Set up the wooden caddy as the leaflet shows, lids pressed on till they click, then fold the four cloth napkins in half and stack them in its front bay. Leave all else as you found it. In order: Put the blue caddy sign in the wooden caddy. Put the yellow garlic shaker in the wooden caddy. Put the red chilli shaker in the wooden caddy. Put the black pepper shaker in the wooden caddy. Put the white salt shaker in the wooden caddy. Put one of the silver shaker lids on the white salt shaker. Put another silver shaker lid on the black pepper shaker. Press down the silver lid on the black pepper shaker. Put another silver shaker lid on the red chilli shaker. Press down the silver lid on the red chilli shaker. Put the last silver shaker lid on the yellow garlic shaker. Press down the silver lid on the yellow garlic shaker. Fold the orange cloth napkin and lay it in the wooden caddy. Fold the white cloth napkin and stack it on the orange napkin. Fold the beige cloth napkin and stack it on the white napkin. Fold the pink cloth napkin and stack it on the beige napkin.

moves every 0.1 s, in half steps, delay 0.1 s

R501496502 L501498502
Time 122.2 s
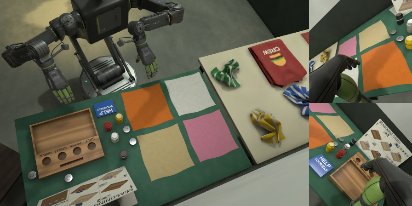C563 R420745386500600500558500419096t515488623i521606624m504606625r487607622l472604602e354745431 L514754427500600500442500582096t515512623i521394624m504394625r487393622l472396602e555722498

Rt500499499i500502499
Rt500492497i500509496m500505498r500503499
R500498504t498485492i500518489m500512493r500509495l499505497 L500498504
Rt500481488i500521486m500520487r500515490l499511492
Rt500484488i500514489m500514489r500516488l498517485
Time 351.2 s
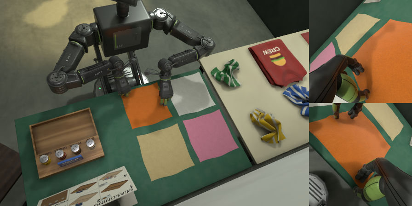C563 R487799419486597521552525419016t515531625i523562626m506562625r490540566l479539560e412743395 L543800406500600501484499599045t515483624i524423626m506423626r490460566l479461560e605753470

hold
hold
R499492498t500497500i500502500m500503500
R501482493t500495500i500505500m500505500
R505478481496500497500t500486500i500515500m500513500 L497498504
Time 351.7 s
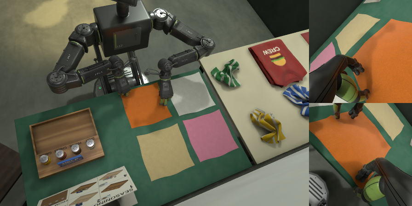C563 R487798419486597522552526419020t515529625i523564626m506565625r490540566l479539560e411742395 L543800406500600501484499599045t515483624i524423626m506423626r490460566l479461560e605753470

R509482470489498492500
R511488457484498491500t500492500i500508500m500508500 L496500505
R513490449483500489500 L494500506
R513494445482500487500
R513496445482500487500 L496500505
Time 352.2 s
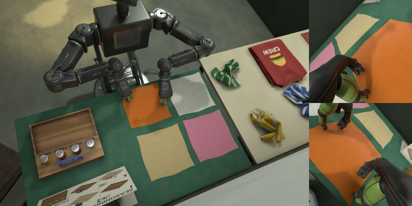C563 R491795406495600508555510417044t515517625i523576626m506576625r490540566l479539560e407742396 L542800407500600501484499599045t515483624i524423626m506423626r490460566l479461560e604754470

R514502442486500492500
R514506442493500495500e495504503 L499502503
R513512449496500497500e498502501
R511518462 L501502502
R505522481 L499502503
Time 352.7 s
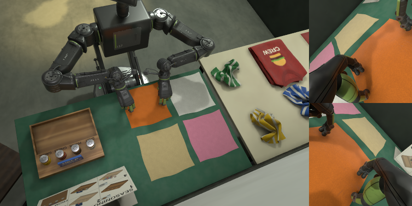C563 R495798391499600501555502416044t515517625i523576626m506577625r490540566l479539560e406744397 L542801407500600501484499599045t515483624i524423626m506423626r490460566l479461560e604755470

R502520495
R501514502 L498500501
hold
Ri501501500
hold
hold
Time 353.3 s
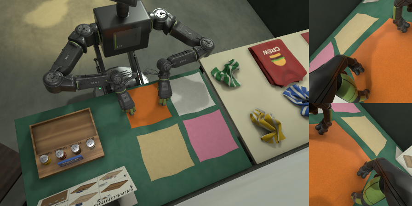C563 R495800390500600501555501416044t515517625i523575625m506576625r490540566l479539560e406746396 L541802407500600501484499599045t515483624i524423626m506423626r490460566l479461560e604755470

R497506504i501502500 L501502502i499500500
L501506502
R498508505 L499510503
Ri501502500
R499508503m500500501 L502510504
hold
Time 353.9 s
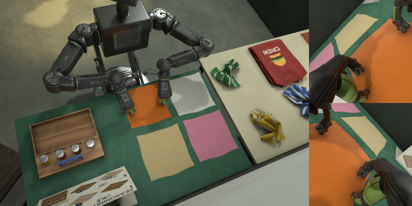C563 R495800390500600500555500416044t515517625i524576625m506576625r490540566l479539560e406746397 L541802407500600500485500599044t515483624i524424626m506424625r490460566l479461560e604755470

Lm501500500
Li500500499
hold
R499510503 L501510502
hold
Rt500501499
Rm500501501 Li500500501
Ri500502501 Lm500500501
Lt499500501
Rt500500501 L500510504503500501500
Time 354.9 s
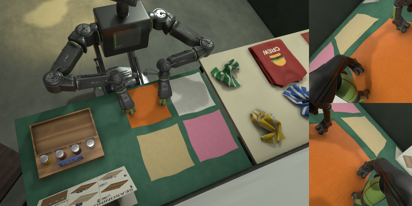C563 R495800390500600500555500416043t515518624i524576625m506576625r490540566l479539560e406746396 L541802407500600500484500599044t515482625i524424625m507424625r490460566l479461560e604755470

R497510504501500502500m501502501 Li500499500m499499500
Ri500502500 L501510502t499501500
R497510504
hold
Rt499498500
R499508503i499501500m500502501 Lm500500501
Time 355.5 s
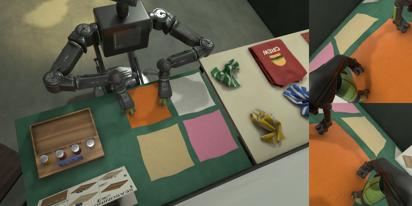C563 R495800390500600499555499416043t515518624i523577625m506576625r490540566l479539560e406746396 L541802407500600501484499599044t515483625i523424625m506424625r490460566l479461560e604755470

hold
Rt499498500
Rt499498500
Rt500504500i500496500m500496500 Lt500495499i500504500m500505500
Rm500495500
Ri501495500 Lt500495500i500504500
Rt500505500i501495500m500499500 Lt500496500i500505500m500499500
Ri500495500 Lm500499500
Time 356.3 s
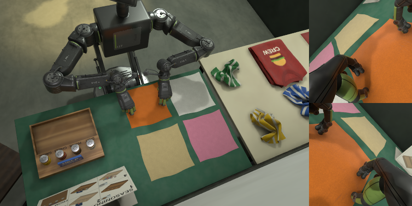C563 R495800390500600499555500416040t515518625i524572626m506575626r490540566l479539560e406746396 L542802406500600500484500599037t515478624i524426626m506425625r490460566l479461560e604755470

Rt500501500i500494500 Lt500496500i500502500
Ri500494500 Lt500496500i500501500
Rt500502500i500498500 L500508504t500496500
Rt500507499i499496499m500498499r500500499 L500508504t500495500
Rt500512498i499494498m500496499r500500497l500500498
Rt501513498i499493498m500495499l501500497 Lt500495500
Rr500500497 Lt500494500i500502500
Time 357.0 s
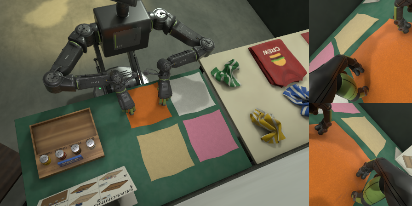C563 R495800390500600499555499416029t515527623i524570625m506571625r490540564l479539558e406746396 L542802407499600501484499599035t515475625i524425626m506425625r490460566l479461560e604755470

Rt500505499i499493499m500497499r500500497l501501497 Lt500497499m500501500
Rt500503499i499492499r500500497 Lt500492498i500505499m500504499r500500498l500500499
R497508506t500503500m500498500r500500497l500500498 Lt501488497i499508499m500506499r500500497l500500497
Rt500502500r500500497l500500498 Lr500500497
R495510507t500502500i500492499m500498500l500500498 Lr500500497l501500497
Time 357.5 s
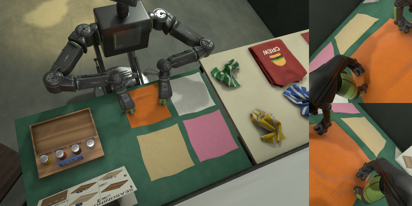C563 R496800390501600499555499416020t516533623i523569625m506567624r490540559l479540554e406746396 L542802406499600500484500599021t516464623i524427625m506430624r490460564l479461557e604755470

Rt500502500i500491499m500498500r500501497l500501498 Lt500497499i499507499m500502500r500500497l501499498
R499498503500500500500t500502500m500498500 L499498503500500500500t499504502i500501500m500503501r500500503l500500503
Rt500502500i499490499m500498500l500501499 Lt499504502i500501500m500503501
Rt500503500i499494499m500497500r499501499l500501499 Lt499502502i500499500m500504501
Rt500503499i499496499 Lt500498501m500505500
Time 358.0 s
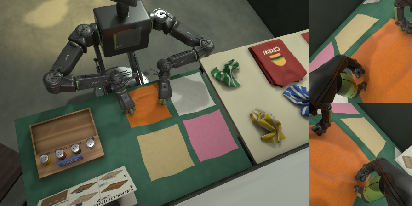C563 R496800390501600499555499416011t516536623i523559625m506564624r490541557l478541552e406747397 L542802406499600500484500599020t515466624i524428625m506434625r490460566l479461559e604755470

Rt500503499m500497499r499502499 Lt500497500i500499500m500505500
Ri500498500m500498500 Lt500495500m500505500
Rt500502500 Lt500495500m500505500
Ri500499500m500499500 Lt500496500m500505500
Rt500502500i500498500m500498500 Lt500494499m500505500
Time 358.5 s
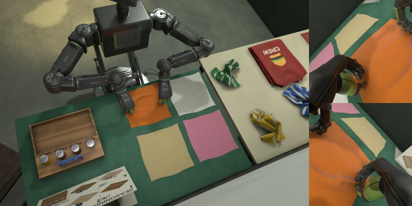C563 R496800390501600499555499416004t516539622i523556624m506561624r490543556l478542551e406746397 L542802406499600500484500599011t515461625i524427625m506442625r490460566l479461560e604755470

Lt500493500m500505500
Rt499502500i500498500m500498500 Lm500506500
Rt499503500i500498500m500498500 Lm500506499
Ri500498500 Lt500496499m500506500
Rt500503499i500497499m500498499 Lt500494498i500501500m500502499
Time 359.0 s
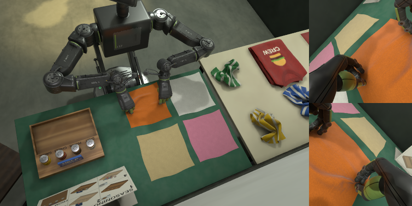C563 R496800390501600499555499416000t516541622i523554625m506558624r490543556l478542551e406746396 L542802406499600500484500599004t515457626i524427625m507449626r490460566l479461560e604755470

Rt500503499i500496499m500498499 Lt500489497i500504500m499503498r500500499l500500499
Rm500498500 Lt500486495i500506499m499505496r500500497l501500497
Rt500503499i499497499
Lm500506497r500500497l501499497
Rt500504499i499497499m500499500 Lm500504498r500500497l501500498
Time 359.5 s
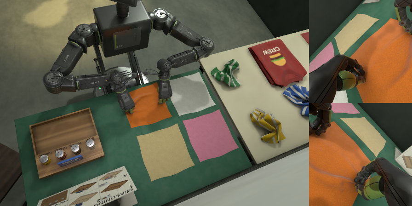C563 R496800390501600499555499416000t515541622i523553625m506556624r490543556l478542551e406746396 L542802406499600500484500599000t518446622i524433624m506451624r490460563l479460556e604755470

Lr500500497l500500498
Ll500500498
Ri499496499m500498500 L500494500t498500499i500501500m500501499
L502492499502500499500t497507501i500506501m500498500r500500502l500500502
Rm500498499 L503492501t497519502i500499501m501483501l501502503
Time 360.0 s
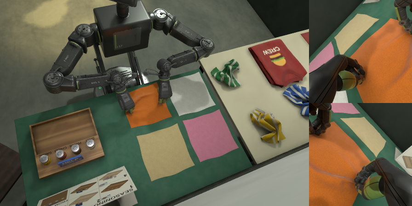C563 R496800390501600499555499416000t515542622i523553625m506556624r490543556l478542551e406746396 L542801406499600500484500599000t518447622i524434625m506451624r490460560l479460554e604755470

Rt501504499 Lt497537503i500487501m501472502r500499504l500501505
Rm500498499 Lt497533502i500486500m501475502r500499504
Lm499486500r500500502
L498498501r500500502
Rt501505499i499496499
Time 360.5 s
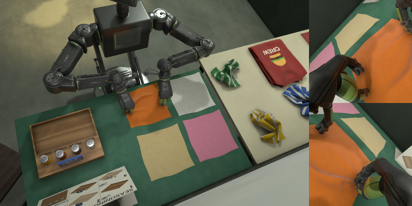C563 R496800390501600499555499416000t515542623i523553625m506555624r490543556l478542551e406746396 L542801406500600501484499599046t515483625i524422625m507423625r490460565l479461559e604754470

hold
Ri499495498
Rm500498499
hold
Rt501505498 L499500503
L499504503
hold
Rm500498500 L500500500
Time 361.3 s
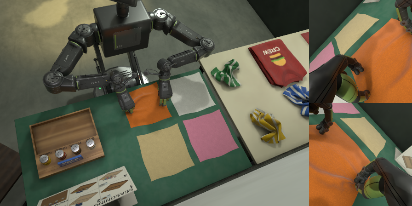C563 R496800390501600499555499416000t515542623i523553625m506555623r490543556l478542551e406746396 L542801406500600501484499599048t515484625i524422625m506422625r490459566l479461559e604755470

hold
hold
hold
L499502503
L499508503
L499512503
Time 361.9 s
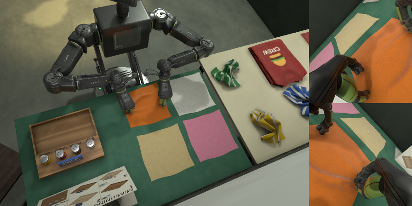C563 R496800390501600499555499416000t515542623i523553625m506554624r490543556l478542551e406746396 L542802406500600500484500599048t515485625i524422625m506422625r490459566l479461559e604755470

L499512503
hold
Lm501499501
L499510503
L499508503i500499500
hold
hold
Li500498501
Lm501498501
Lt501499500
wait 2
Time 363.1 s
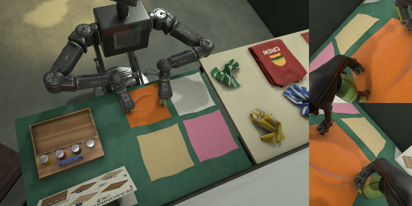C563 R496800390501600499555499416000t515542623i523553625m506554624r490543556l478542551e406746396 L542802406500600500484500599048t515485624i524422626m507422625r490459566l479461559e604755470

Li501497500
L499508503502500499500
Lm500498501
Li500497500
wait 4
Lm500498500
L499510503500500500500t500495500i500504500m500504500
L499508503i500505500m500505500
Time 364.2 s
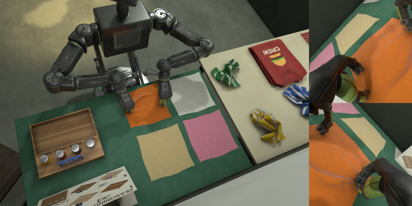C563 R496800390501600499555499416000t515542623i523553625m506554624r490543556l478542551e406746396 L542802406500600499484501599047t514484624i524423626m506423625r490459566l479461559e604755470

Li500505500
Li500506500m500505500
Lt501494500i500506500m500505500
Li500506500m500505500
Lt501499500i500507500m500506500
Li500503500m500505500
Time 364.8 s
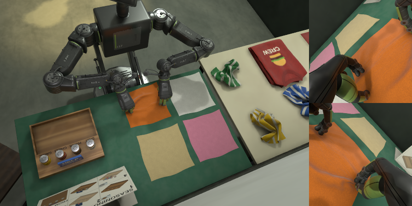C563 R496800390501600499555499416000t515542623i523553625m506554624r490543556l478542551e406746396 L542802406500600499484501599042t515484625i524426626m506430626r490459566l479461559e604755470

Li499502499m500506500
Lm500506500
Lm500506500
Lt501497500m500502500
Lt501487498i500505499m499506498r500500499l500499499
Lt502478496i499510498m499510496r500500497l501500497
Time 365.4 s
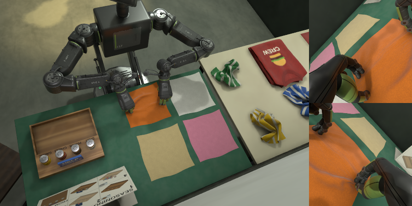C563 R496800390501600499555499416000t515542623i523553625m506554624r490543556l478542551e406746396 L542802406500600499484501599039t515485625i523428625m507435626r490459566l479461559e604755470

Lt502472493i499512497m499513494l501500497
Lt503474494i499510498m500509496r500500497l501499497
L502504499t502485496i499508499m500507499r499500497l501500497
Li499507499m500505500l500500498
Lt500495499i500508499m500506500r500500497l500500498
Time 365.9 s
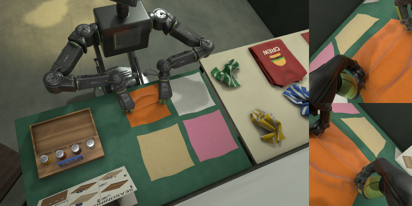C563 R496800390501600499555499416000t515542623i523553625m506554624r490543556l478542551e406746396 L542802406500600500484501599000t517457619i522441623m506449622r490460561l479461555e604756470

Lt500493498i500508498m500507498l500500498
Lt500492498i499507499m500507498r500499497l500499498
Lt500491497i499507498m499508497
Lt500490497i499508498m499509497r500499498l500499499
Lt500489496i499509497m499509496l500499499
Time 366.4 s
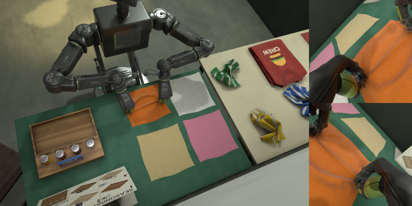C563 R496800390501600499555499416000t515542623i523553625m506554624r490543556l478542551e406746396 L542802406500600499484501599000t518457620i523445624m506452623r490459558l479460552e604756470

Lt500488496r500499498
Li498510497m499505498l500499499
Lr499499499
Lt500487495i498511496m500502500
hold
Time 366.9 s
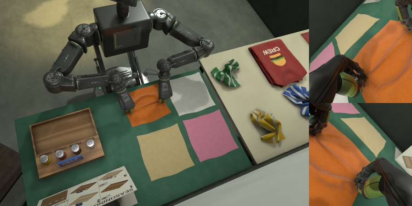C563 R496800390501600499555499416000t515542623i523553625m506554624r490543556l478542551e406746396 L542802406500600499484501599000t518457621i523445625m505460620r490458556l478458551e604756470

Lt500487495r500499500
L499504503504502500500t499495498i499505498m501495502r500501502l500501501
Lt498505502i500498500m501484505r500501504l501501503
L498504501504500500500t497524503i500483501m501472505r500502508l501502507
Lt497531503i500480501m501468503r500501505l501501505
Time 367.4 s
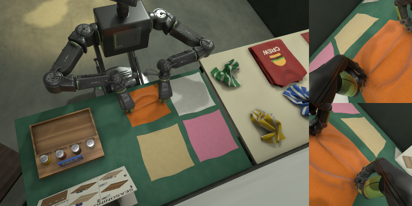C563 R496800390501600499555499416000t515542623i523553625m506554624r490543556l478542551e406746396 L542802406500600501485499599000t517459622i523444624m506451623r490459559l478459553e604755469

L501502502t498530501i500473501m500474501
Lt499519499i501475500m500477500r500500502l500500502
Lt500504499i501479499m500483499
Lt500496500i501485499r500500502
Lt501494501i500492500m500495501r500500502l500500501
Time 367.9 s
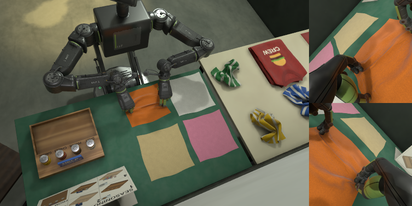C563 R496800390501600499555499416000t515542623i523553625m506554624r490543556l478542551e406746396 L542802406500600502485498599061t514490624i523415624m506414624r490459565l478460558e604755470

Li500496500m500499501
L500502500t501491499i500504501m500502501r500500499
Lt501482498i500513501m500508501r500500497l501500498
Lt502475495i499517500m500512499
Lt501480495i499517499m500513499r500500497l501499497
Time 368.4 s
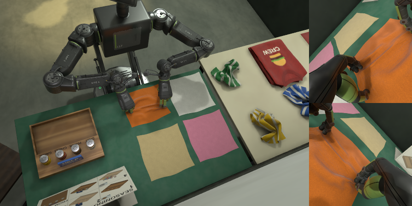C563 R496800390501600499555499416000t515542623i523553625m506554624r490543556l478542551e406746396 L542802406500600501484499599043t516475623i524417625m506417624r490459564l479460558e604755469

Lt499515502i500504500m500502501r500500502l500500502
Lr500500502l500501503
Lt499519503i501497501
Lm500497501r500500501
Li501498501r500500501
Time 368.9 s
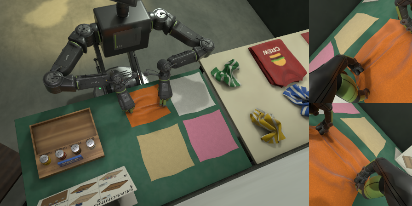C563 R496800390501600499555499416000t515542623i523553625m506554624r490543556l478542551e406746396 L542802406500600502484499599046t515484624i523423625m506423625r490460565l479461560e604755469

hold
Lt500499500
L499506503498500501500
L499508503497500499500
L499508503
hold
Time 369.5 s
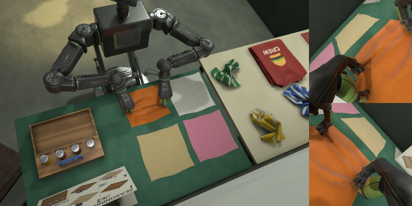C563 R496800390501600499555499416000t515542623i523553625m506554624r490543556l478542551e406746396 L542802406500600499484501599046t515484624i524423626m506422625r490460566l479461560e604756470

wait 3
Lt500500501m501499501
L499510503500500500500i501497500
Lt500495500i501505500m500505500
L499508503i500506500
Li499506500m500506500
L501508502i499506500m500501500
Li500507500
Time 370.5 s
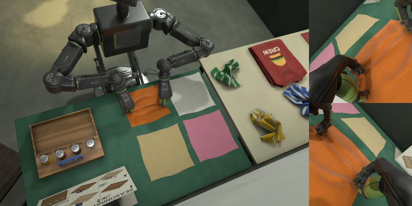C563 R496800390501600499555499416000t515542623i523553625m506554624r490543556l478542551e406746396 L542802406500600499484501599043t514484625i524428626m507425626r490460566l479461560e604756470

Li500507500
Lt501498500i500504499m500502500
Lt501489498i499508498m500507498r500500499l500500499
Lt502479496i498512497m499511497r500500497l501500497
Lt502475493i498512496m499512496
